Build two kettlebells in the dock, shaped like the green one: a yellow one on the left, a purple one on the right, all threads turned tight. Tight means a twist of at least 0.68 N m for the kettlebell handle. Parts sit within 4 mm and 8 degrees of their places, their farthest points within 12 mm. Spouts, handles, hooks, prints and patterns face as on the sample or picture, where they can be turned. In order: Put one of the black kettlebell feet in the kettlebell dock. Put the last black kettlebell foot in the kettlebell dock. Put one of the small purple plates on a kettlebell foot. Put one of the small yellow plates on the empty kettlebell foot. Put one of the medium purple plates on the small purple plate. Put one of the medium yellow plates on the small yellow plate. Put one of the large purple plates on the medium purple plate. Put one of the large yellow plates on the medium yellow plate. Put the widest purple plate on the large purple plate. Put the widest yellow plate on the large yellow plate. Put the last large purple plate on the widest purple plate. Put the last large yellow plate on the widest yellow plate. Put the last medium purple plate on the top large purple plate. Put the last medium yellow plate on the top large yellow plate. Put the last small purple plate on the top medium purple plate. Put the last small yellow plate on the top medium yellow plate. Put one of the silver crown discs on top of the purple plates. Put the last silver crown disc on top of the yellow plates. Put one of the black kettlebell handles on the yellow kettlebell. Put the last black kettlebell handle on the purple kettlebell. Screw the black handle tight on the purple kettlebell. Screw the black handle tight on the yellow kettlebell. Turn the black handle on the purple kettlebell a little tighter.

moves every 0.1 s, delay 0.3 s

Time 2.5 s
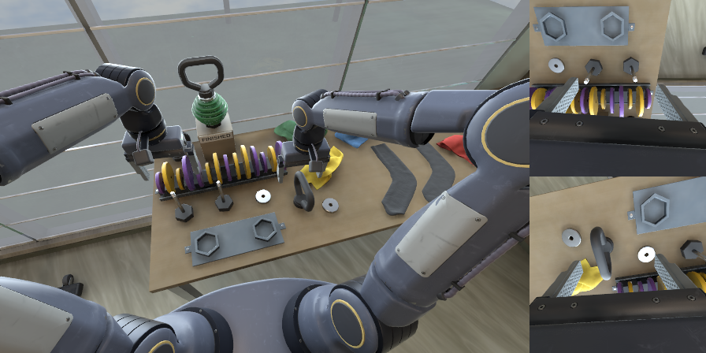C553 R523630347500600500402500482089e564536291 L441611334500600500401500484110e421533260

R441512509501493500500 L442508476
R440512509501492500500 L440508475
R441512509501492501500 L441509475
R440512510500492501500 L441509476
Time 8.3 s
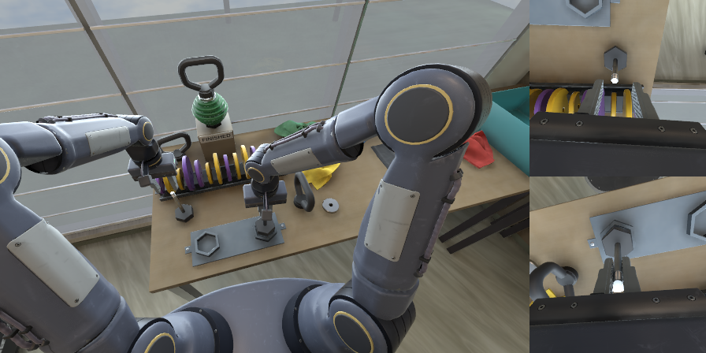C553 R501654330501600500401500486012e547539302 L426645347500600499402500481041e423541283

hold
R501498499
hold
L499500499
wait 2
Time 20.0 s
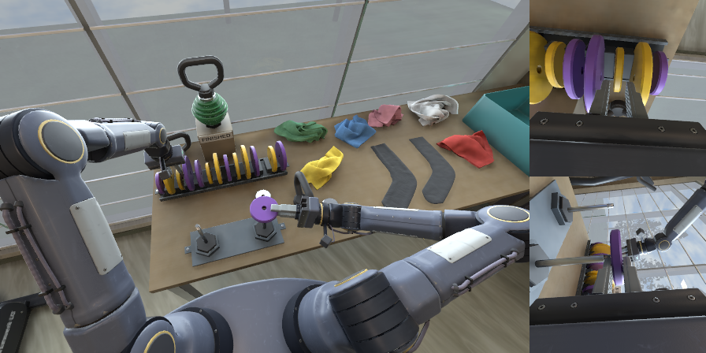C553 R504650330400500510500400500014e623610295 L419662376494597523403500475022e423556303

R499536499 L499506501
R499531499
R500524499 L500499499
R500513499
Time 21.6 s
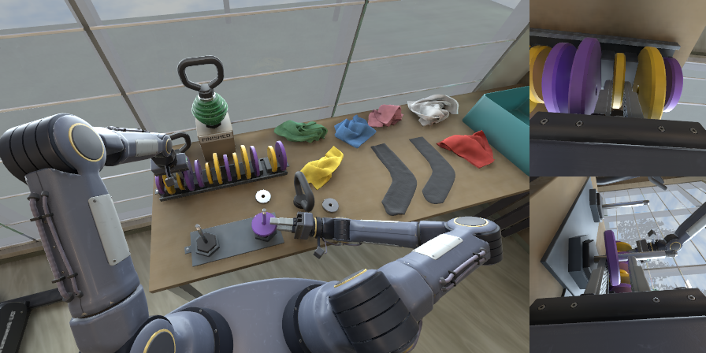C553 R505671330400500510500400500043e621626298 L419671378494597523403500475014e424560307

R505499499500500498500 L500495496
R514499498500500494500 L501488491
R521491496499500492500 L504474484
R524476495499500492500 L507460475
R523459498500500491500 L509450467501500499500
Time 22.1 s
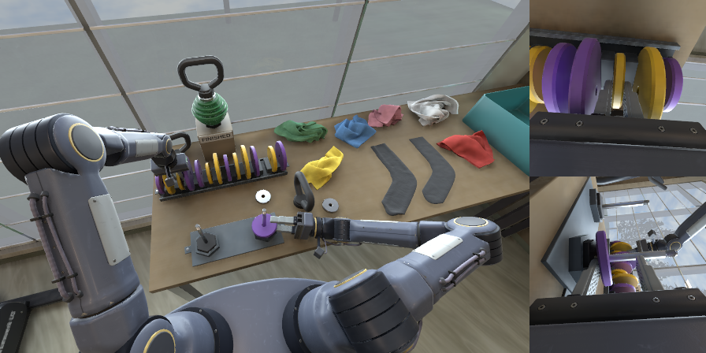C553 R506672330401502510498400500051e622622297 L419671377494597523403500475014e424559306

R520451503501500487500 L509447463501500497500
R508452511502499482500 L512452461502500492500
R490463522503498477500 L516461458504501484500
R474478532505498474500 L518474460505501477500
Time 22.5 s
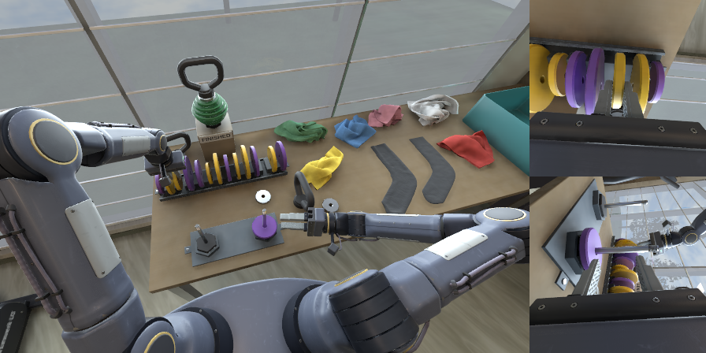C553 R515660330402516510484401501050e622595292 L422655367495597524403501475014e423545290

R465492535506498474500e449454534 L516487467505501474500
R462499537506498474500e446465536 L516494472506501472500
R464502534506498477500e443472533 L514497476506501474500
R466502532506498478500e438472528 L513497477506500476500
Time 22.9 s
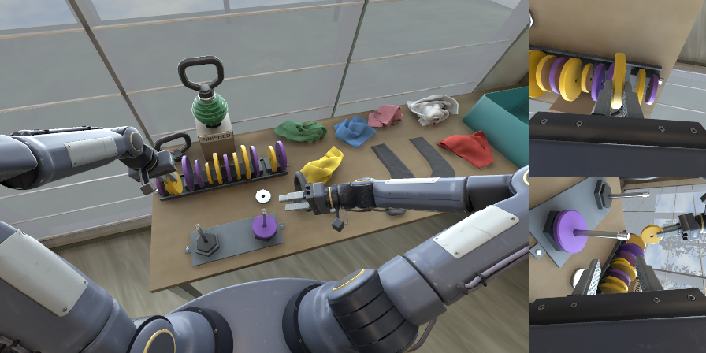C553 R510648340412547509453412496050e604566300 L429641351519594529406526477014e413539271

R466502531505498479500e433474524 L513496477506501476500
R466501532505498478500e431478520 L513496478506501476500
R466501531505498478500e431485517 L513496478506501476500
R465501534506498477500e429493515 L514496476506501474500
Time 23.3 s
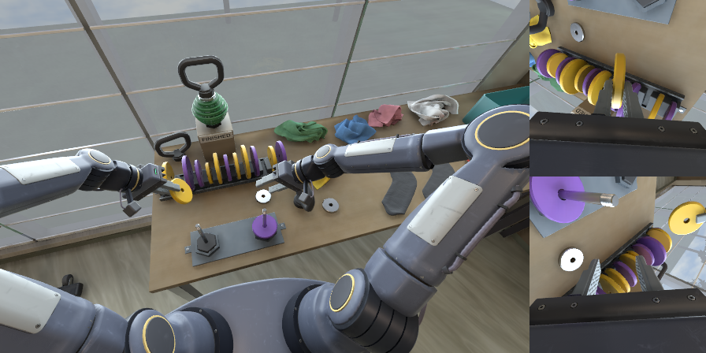C553 R496649354431572511427432487050e581555312 L435641341550579535421558481014e405541263

R460501539507498473500e417500514 L515495471506501470500
R457500542508498471500 L516495469507501467500
R459499540507498472500 L515494469508501468500
R466502533506498477500 L514496470508501470500
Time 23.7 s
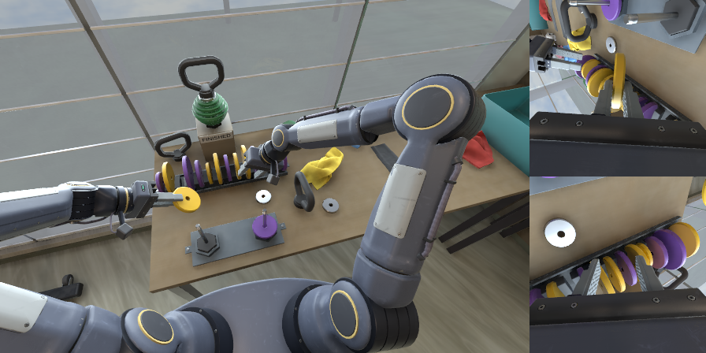C553 R482649368457589515410460481050e550551319 L440640332575554539446584488014e395548261

R478508521504499485500 L511501476506501475500
R490510511502499492500 L509509482504501481500
R498507504 L506515489502501490500
L504515495501501496500
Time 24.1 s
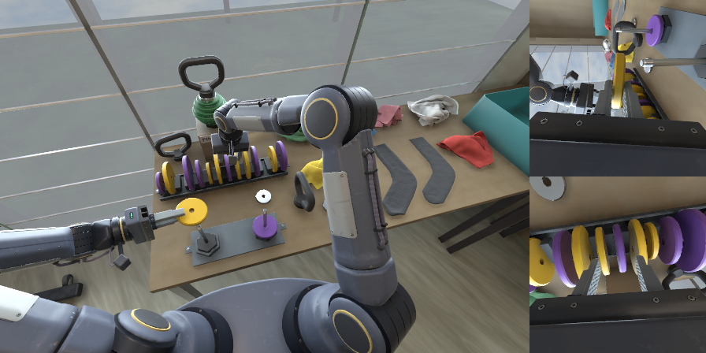C553 R467650384490597523403496476050e523560322 L446639320590513542487599497014e381563262

L502508498
R501499499
hold
hold
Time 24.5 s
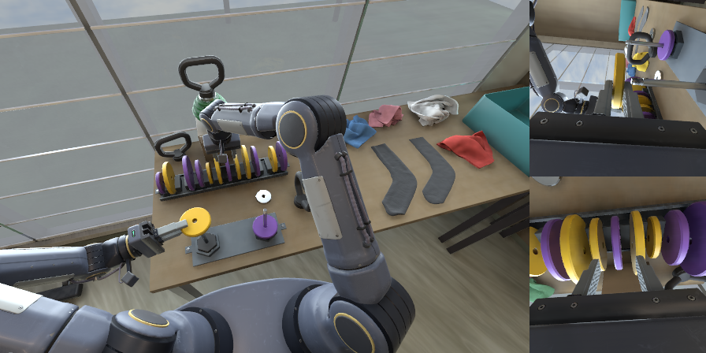C553 R465652386494597523403500475050e520562323 L448645317591501541500600500014e375574264

L502498499
hold
R502500499
hold
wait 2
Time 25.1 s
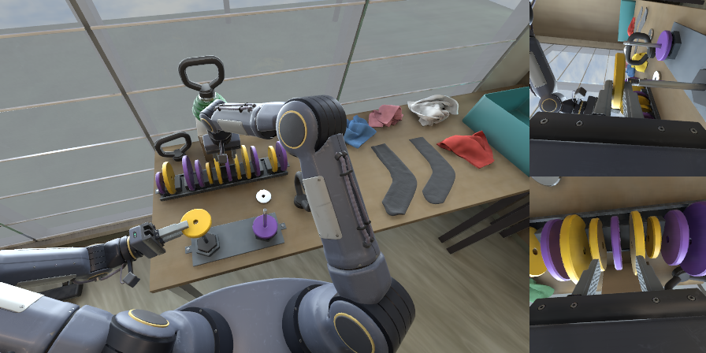C553 R465652386494597523403500475050e520562323 L448645317591501541499600500014e375574265

R502499499500500500472
hold
R501499499
hold
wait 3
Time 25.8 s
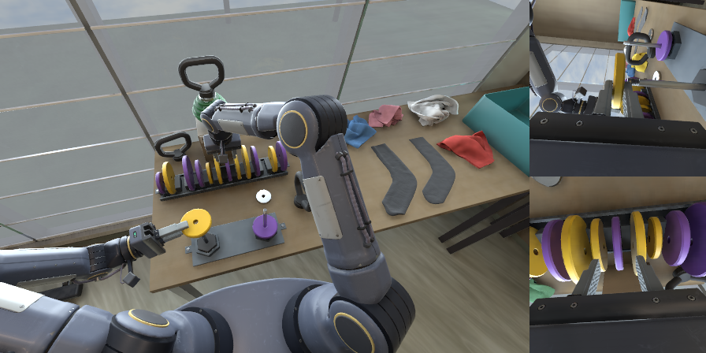C553 R465652386494597523403500475048e520562323 L448645317591501541499600500014e375574265

hold
R501500499
R501507501 L501499499
R501515503 L501501499
R500524506 L501506499
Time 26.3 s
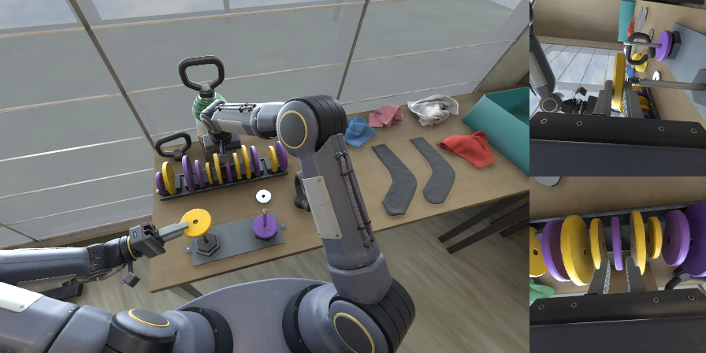C553 R465653386494597523403500475022e520562323 L448645317591501541499600500014e375574265

R499528507 L501510499
R500527506 L501513499501500498500
R500521504 L501515500
R501511502 L502522500
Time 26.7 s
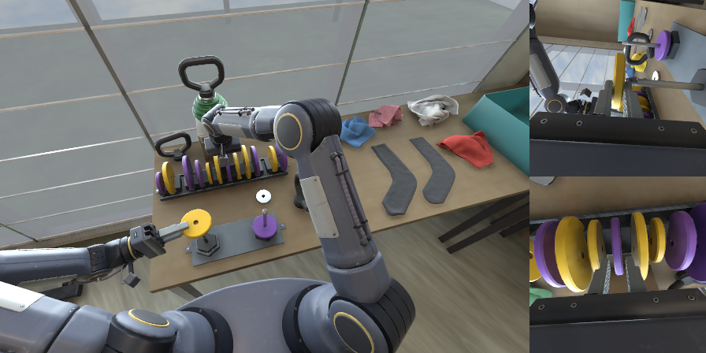C553 R465660388494597523403500475022e518567326 L448647316591501541499600500014e373577265

R501504500 L502530499
L501535499
L501536499
L501529499
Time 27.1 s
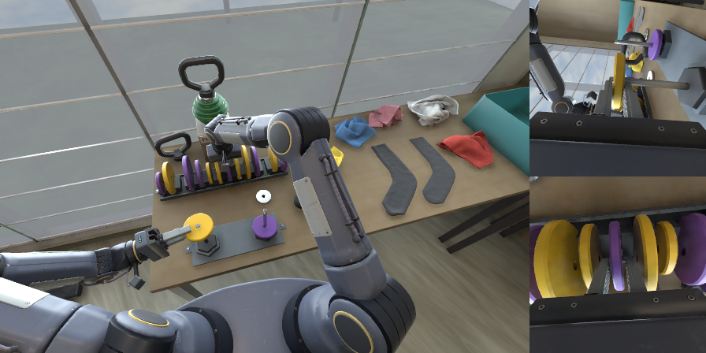C553 R465667390494597523403500475022e516571328 L448656317591500541500600500014e370587268

L501520499
L501510499
hold
hold
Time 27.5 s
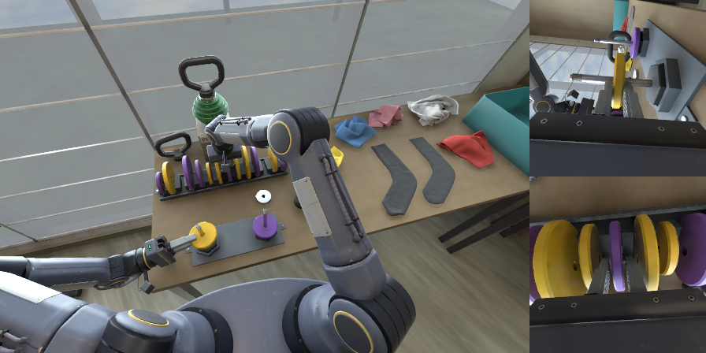C553 R465668390494597523403500475022e516571328 L448669316591500541500600500014e368600271

hold
hold
hold
L502497500
hold
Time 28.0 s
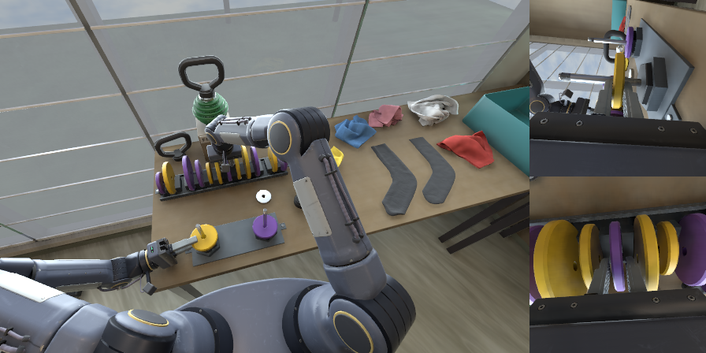C553 R465668390494597523403500475022e516571328 L448671316591500541500600500014e368601271

hold
hold
R501499499500500500478 L502499499500500500536
hold
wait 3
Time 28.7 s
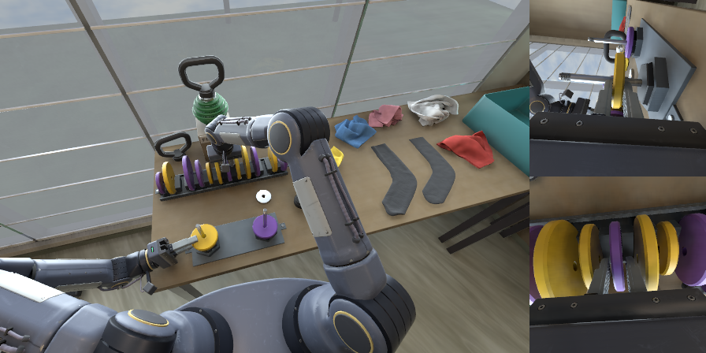C553 R465668390494597523403500475022e516571328 L448671317591501541500600500014e368601271

hold
R502495498
R502486495
R503471490501500501500
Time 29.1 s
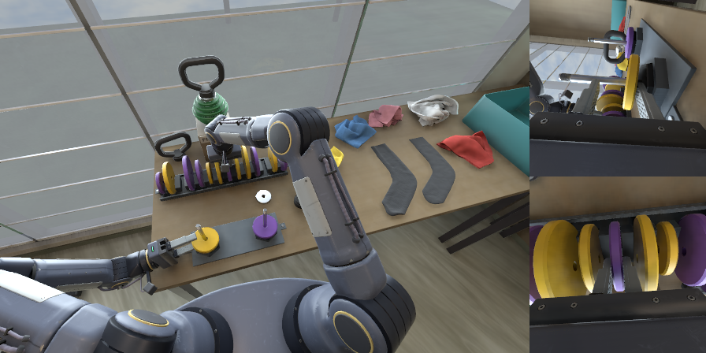C553 R464668390494597523403500475014e516571328 L448671317591500541500600500051e368601271

R505453484501500502500 L501498499
R510444476500500506500 L497498497500499502500
R516450468498501514500 L489499494498499505500
R522465463496501522500 L481496491496500510500
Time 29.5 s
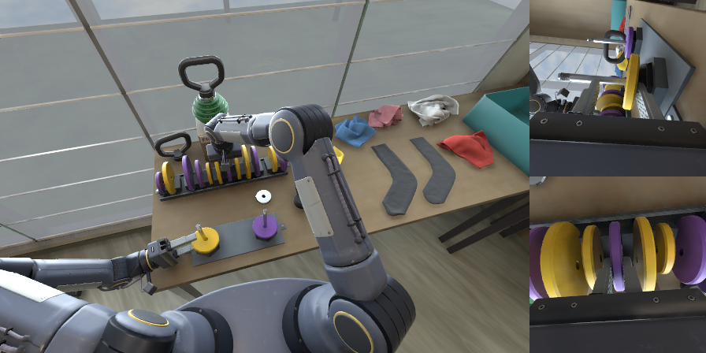C553 R465661387494597523403500475014e520564324 L448671316591500541500600500051e368601271

R527481460494501529500 L477491490494500515500
R528490461493502531500 L482486497493500517500
R528493462494502531500 L496487511494500518500
R526492465494502529500e578514495 L509489524495500518500
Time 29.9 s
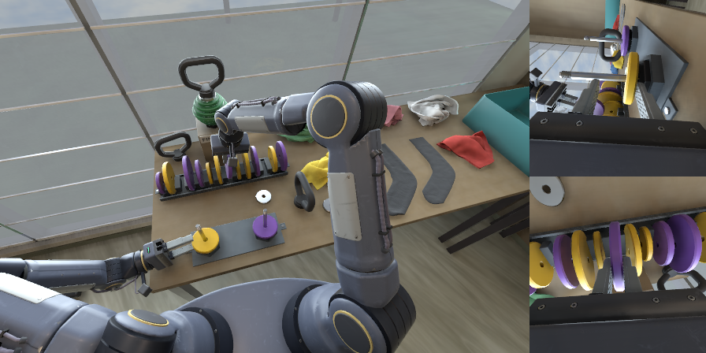C553 R472645374473594519406477476014e543550317 L443671314590511541490599496051e369589268

R524492469495502527500e573523495 L516490532496500518500
R523492470495502527500e573533494 L520490537496500520500
R524493470495502526500e574544491 L522490540496500521500
R526492469494502527500e575555485 L523489542496500522500
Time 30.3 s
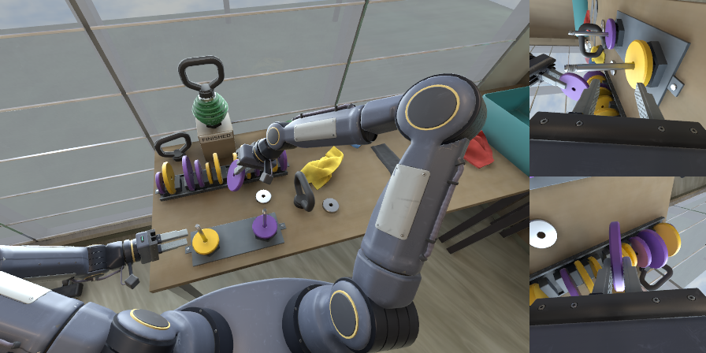C553 R482644359437576512423439482014e575554315 L442666320584537539465593488050e379570271

R526491469495502528500e571562478 L522489542496499522500
R525491469495502528500e565567472 L522488542497499522500e545473523
R524491470495501527500e555568466 L521488541497499521500e548477523
R523491471495501525500e544565463 L520488540496500520500e556478524
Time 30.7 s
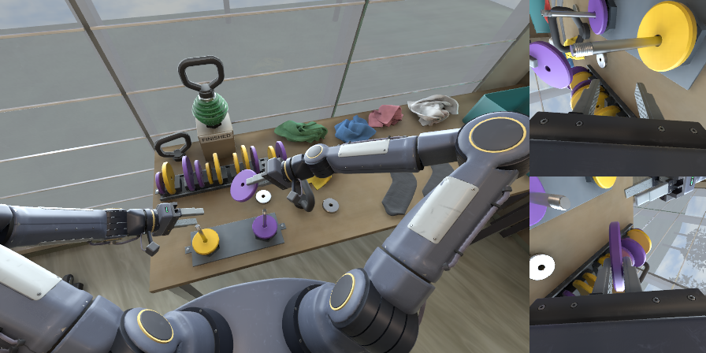C553 R491642347414550509450414490014e604574309 L450662337570562536440578483050e394557280

R520496475496501522500e532557466 L520487540496500520500e566480524
R517500479497501519500 L521486541496499521500e570484522
R512506484498501514500 L522486542496499522500e572492521
R507513489498500509500 L523484548496499525500e582500522
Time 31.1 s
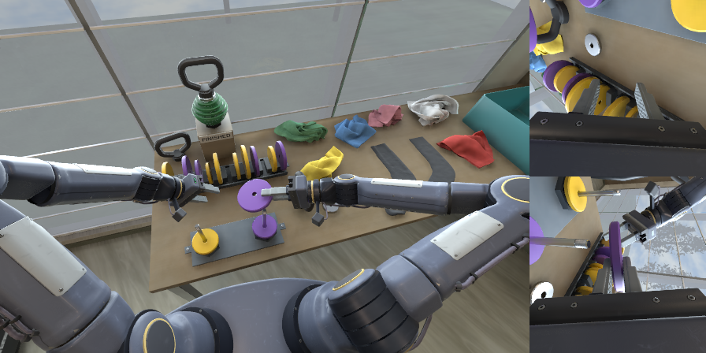C553 R501639335402517509482402497014e622599294 L458657354548581533420556479050e416548290

R502514494499500505500 L524483550495499526500
R500508498 L522483546496499525500
L517489537497500520500
L510499524498500513500
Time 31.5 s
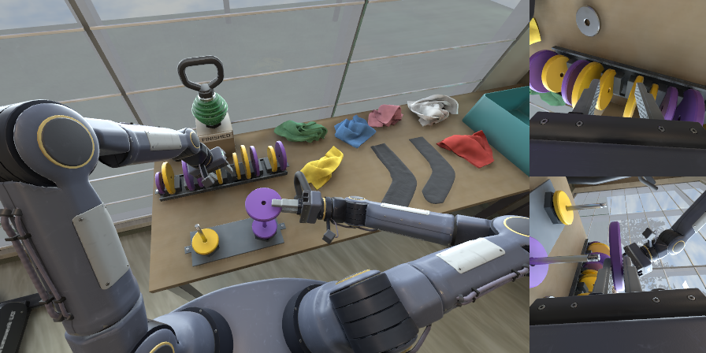C553 R506644330401502510498400500014e626611289 L468651373519594528406526476050e448547299

L504505512499500506500
L501504504
hold
hold
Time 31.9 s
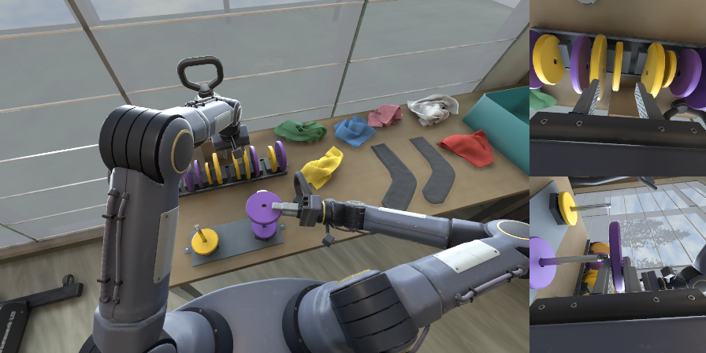C553 R505645330401501510499400500014e625612288 L474649387495597523403501475050e464556305

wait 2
R499497499
R498497499 L498500498
L497500498
R498497499
hold
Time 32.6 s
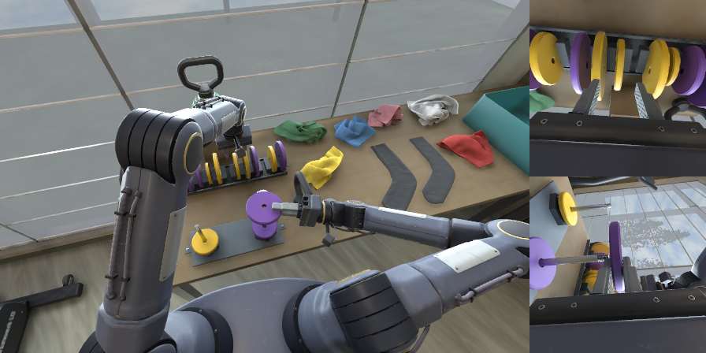C553 R505645330401501510499400500014e626612288 L474649388494597524403500476050e464556305

hold
L500499499500500500472
hold
hold
hold
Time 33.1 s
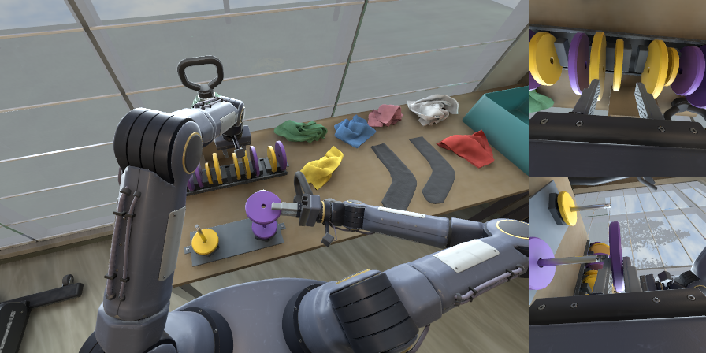C553 R505645330401501510499400500014e625612289 L474649388494597523403500476050e464556305

hold
hold
L499500499
R499498498 L498505500
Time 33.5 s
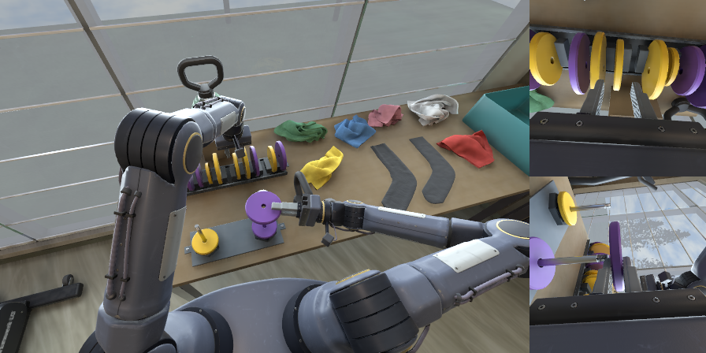C553 R505645330401501510499400500014e625612289 L474649388494597523403500476024e464556305

R499499498 L498511502
R499504499 L498519504
R499509499 L498524506
R499512499 L498528505
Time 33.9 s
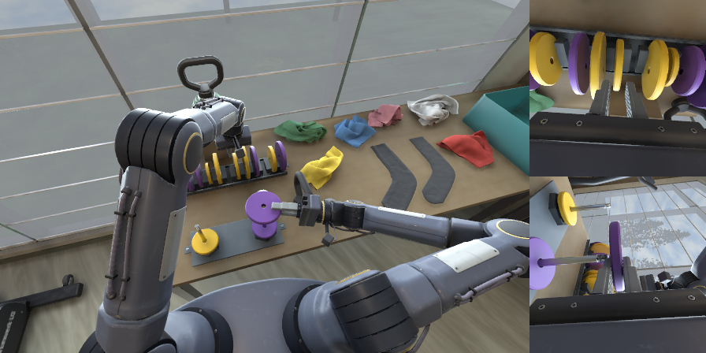C553 R505645330401501510499400500014e625612289 L473651388494597523403500476022e464557306

R499514499 L498527505
R498521499 L498523504
R499528499 L498517504
R499533499 L498509502
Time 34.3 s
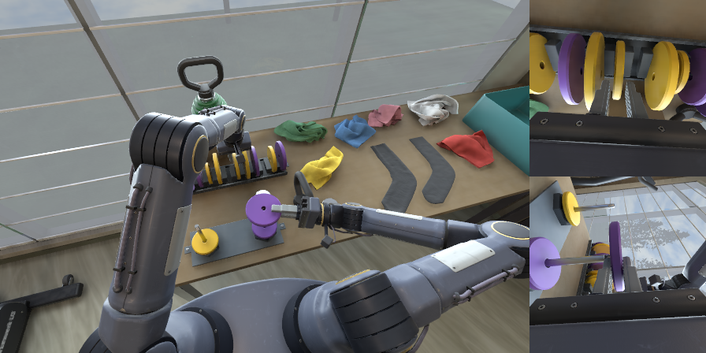C553 R505650330401501510499400500014e625617289 L473661390494597523403500476022e465564311

R499533499 L499503500
R499527498
R499521499
R499509499
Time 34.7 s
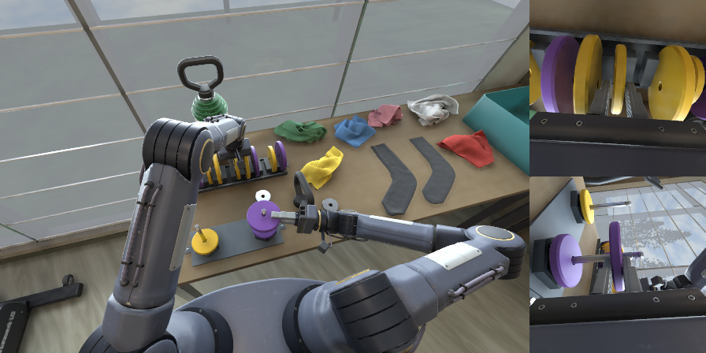C553 R505662330401501510499400500014e624626290 L473668392494597523403500476022e465567314

hold
hold
R499497499500500502500
hold
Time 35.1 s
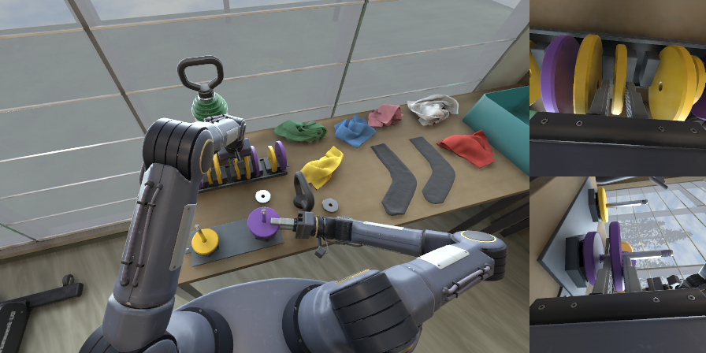C553 R505670330401501510499400500014e623631291 L473668392494597523403500476022e465567314

R499498499500500501510 L499499499500499500478
R499498499501500501508
hold
hold
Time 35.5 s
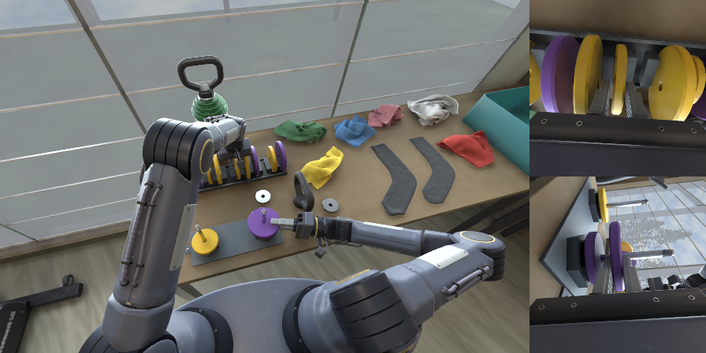C553 R505670330401501510499400500014e623631291 L473668392494597523403500475022e465567314

R499499499500500501500
hold
hold
R505499498500500497500 L500492496
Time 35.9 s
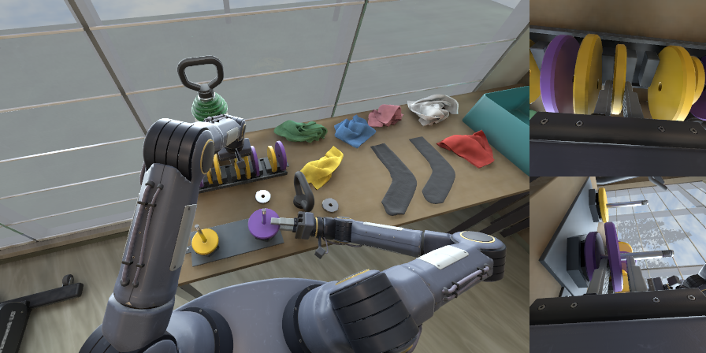C553 R505670330400501510499400500023e623631291 L473668392494597523403500475014e465567314

R513500498499500492500 L501482493
R521496497499500488500 L502464487
R527491496499500486500 L503447480502501498500
R531477499499500484500 L500446470503501492500
R533463504500499483500 L494456461504501484500
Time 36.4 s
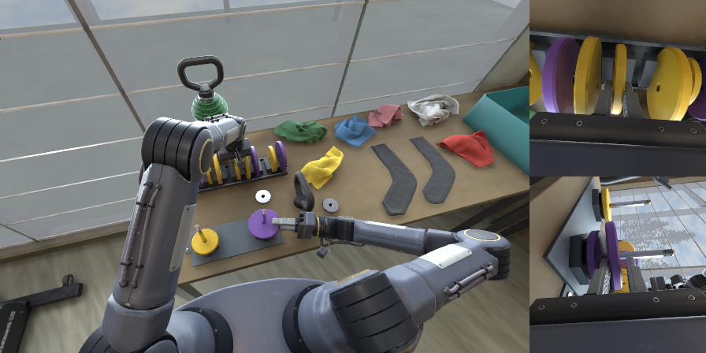C553 R508671329401508510492400501023e625622290 L473664390494597523403500475014e465563310

R524467521502499477500 L486474453505500475500
R510477540504498472500 L481486449507501469500
R499487552506497471500 L480493452507501469500e419488467
R496491556507496472500e448449535 L482493455506501471500e429498469
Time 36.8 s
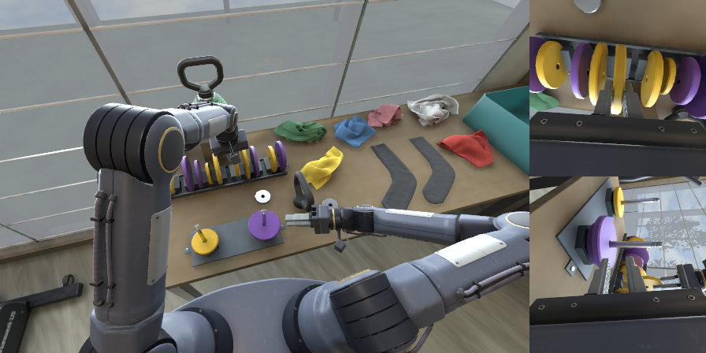C553 R521661331406532509468405501022e621587289 L472646377510596526404516476014e448545296

R496493555508497473500e452465532 L484492457506500473500e437505470
R495494557508497472500e452473531 L483492455506500472500e442510470
R495493557508497471500e448478531 L482492455507501472500e454511474
R495493560508497470500e441481532 L481492454507501470500e461514479
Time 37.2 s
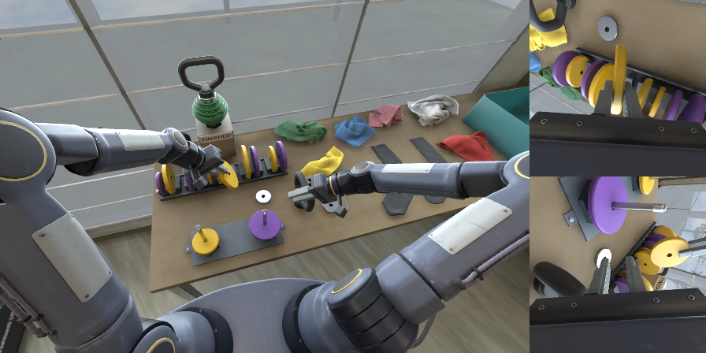C553 R522656352425566509434426492022e602564302 L466644359548581534419556481014e418543283

R496492561508497469500e436487531 L481490454508501469500e464517485
R496491560508497469500 L480490452508501468500
R497491559508497470500 L478489449508500466500
R498497545506498477500 L479493453507500469500
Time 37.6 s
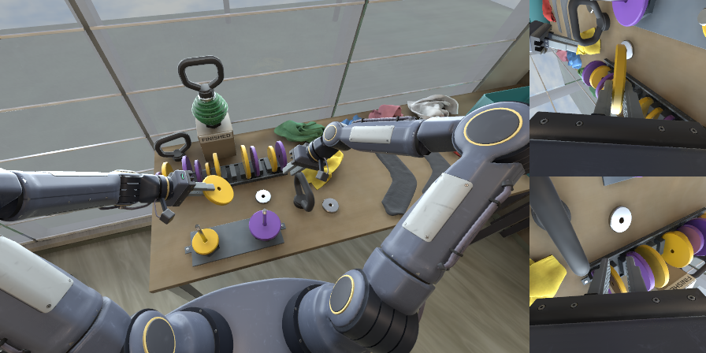C553 R520653376457589515411459482022e579557315 L458642340575553539447584487014e401547273

R499506528504499485500 L482499461506500474500
R501509513502499493500 L490508473504501482500
L496515485503501489500
L500512495
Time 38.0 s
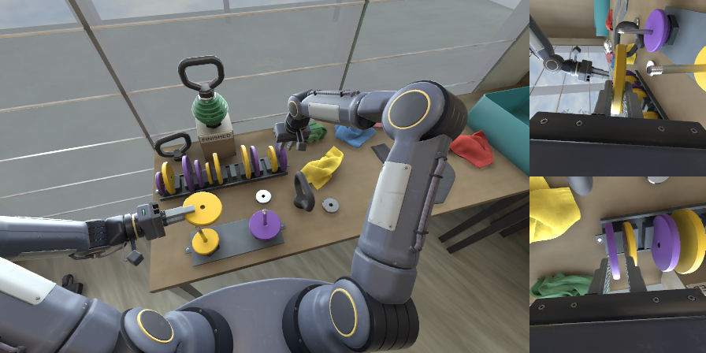C553 R519650398490597523403496476022e560559325 L449640322590514542486599497014e386560271

L501505498
hold
hold
hold
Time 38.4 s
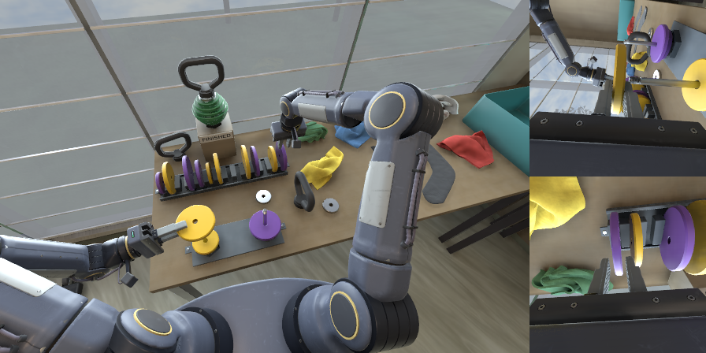C553 R519652400494597524403500475022e558560326 L447645316591502541498600500014e380569273

hold
hold
R502500499
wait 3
R500506501 L502498499
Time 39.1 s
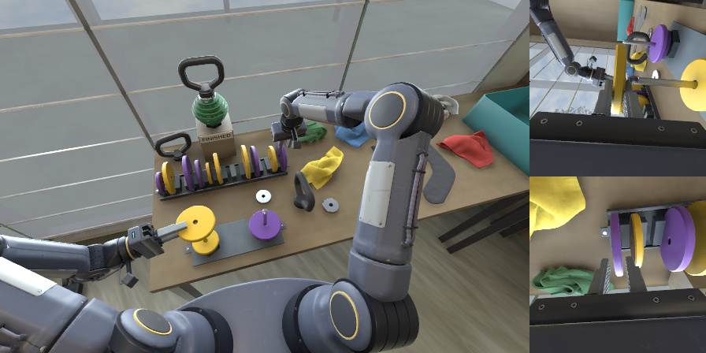C553 R519652400494597524403500475022e558560326 L447645316591502541498600500014e380569273

R499514504 L502500499
R499523506 L502505499
R499525506 L501509499
R499523505500500500500 L500512499
R500517503 L500516499
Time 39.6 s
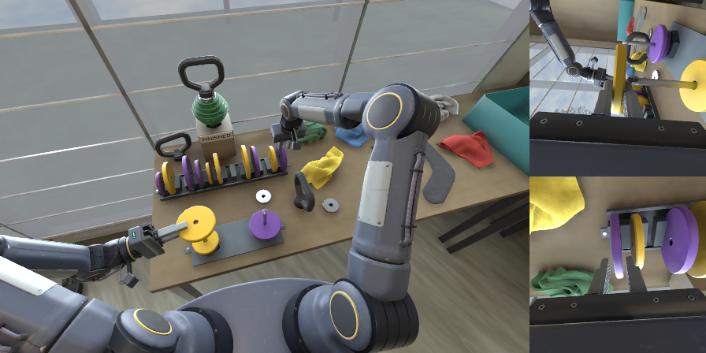C553 R518656401494597524403500475022e557563328 L447646316591502541498600500014e380571274

R501509501500500500500 L501522499
L501529499
L501533499
L502533499501500498500
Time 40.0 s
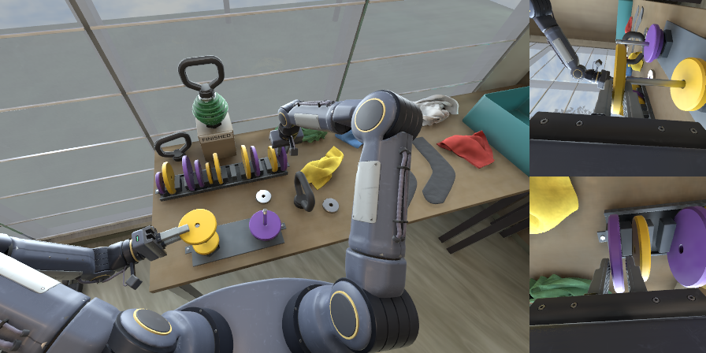C553 R518665403494597523403500475022e556567332 L447652316591501541499600500014e376578277

L501527499
L501518499
L501507499
hold
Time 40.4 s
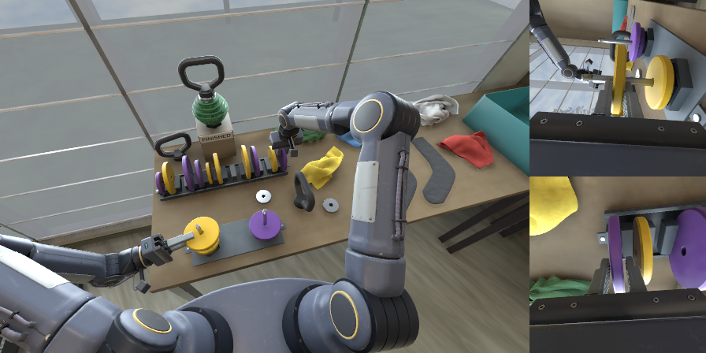C553 R518665403494597523403500475022e556567332 L447667316591501541499600500014e373593280

hold
hold
hold
L502497500
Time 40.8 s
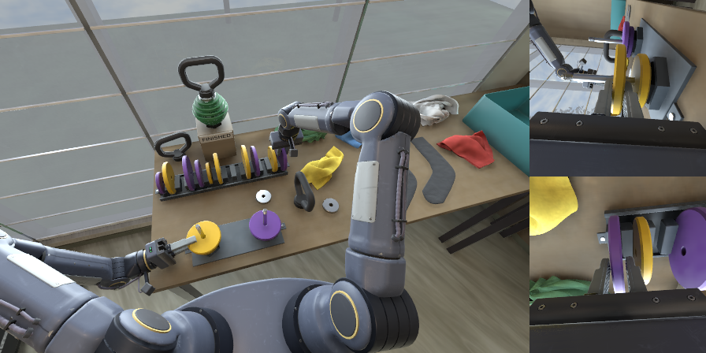C553 R518665403494597523403500475022e556567332 L447670316591501541499600500014e372596281

L503496500501500498500
hold
hold
hold
R501500499500500500478 L502498500500500499510
L502498500500500499508
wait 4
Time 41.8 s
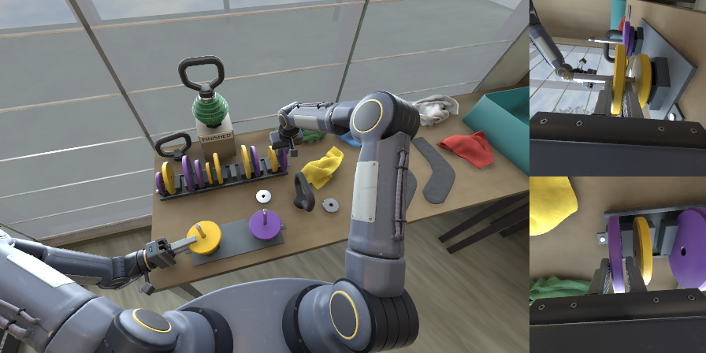C553 R518665403494597523403500475015e556567332 L447670316591501541499600499014e372595281

R501494499 L499498498500500502500
R501485499 L493499495498500506500
R501468498 L485500492496499510500
R500448498 L478499489494499514500
